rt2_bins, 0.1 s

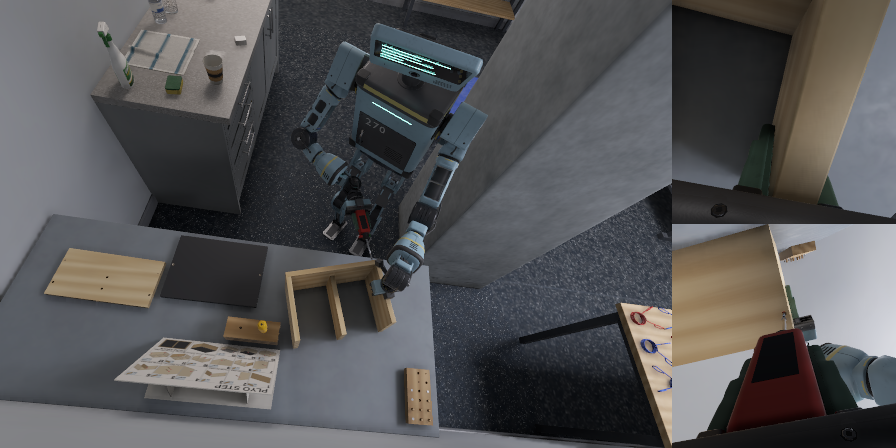R 390 126 894, 71 71 0, -71 71 1, 42. L 588 325 871, -4 -5 -100, -71 71 0, 18. Base. Camera 1090 230 2058, -48 -15 -87, -54 83 15

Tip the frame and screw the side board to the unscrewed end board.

0 130 130 128 128 128 128 181 126 127 128 128 128 128 255 128 128 128
